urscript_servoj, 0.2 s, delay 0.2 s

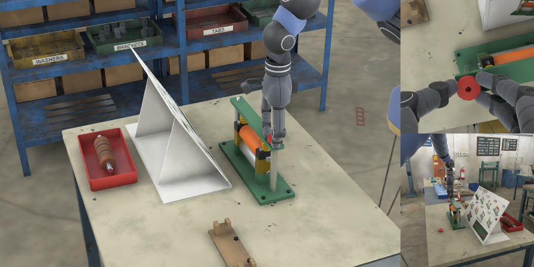R joints 137 23 -122 115 -62 33 -65, 663 -58 186, 1 0 -100, -45 -90 0, 23, tips 0 -24 176, 15 21 177, -15 23 177. Torso joints 517. Base. Camera 1438 1013 1034, -39 -75 -54, -87 48 -3
servoj([2.3937, 0.3986, -2.1314, 2.0050, -1.0766, 0.5814, -1.1382])
rq_move(216)
set_thumb([0.000, -0.024, 0.176])
set_index([0.015, 0.021, 0.177])
set_middle([-0.015, 0.023, 0.177])
set_torso([0.517])
set_base([0.000, 0.000, 0.0000])

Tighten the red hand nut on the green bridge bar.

servoj([2.3484, 0.4211, -2.0613, 2.0030, -1.1560, 0.5641, -0.3685])
rq_move(241)
set_thumb([0.000, 0.005, 0.162])
set_index([0.015, 0.002, 0.169])
set_middle([-0.015, 0.002, 0.169])
